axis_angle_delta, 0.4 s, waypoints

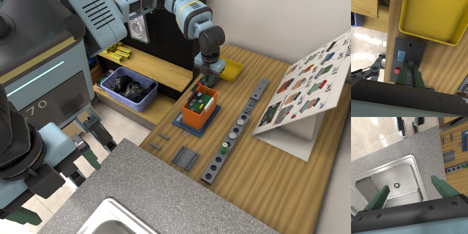R 461 -101 328, 0 0 -100, 0 100 0, 110. L 338 516 27, 0 0 -100, 99 11 0, 13. Base. Camera 701 -58 692, -42 42 -80, 76 65 -6

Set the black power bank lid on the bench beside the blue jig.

right position: 0.0 0.0 0.0
left position: 0.0 0.0 -0.2; rotation: 0.99 -0.07 0.13 0.2; gripper: 2.6
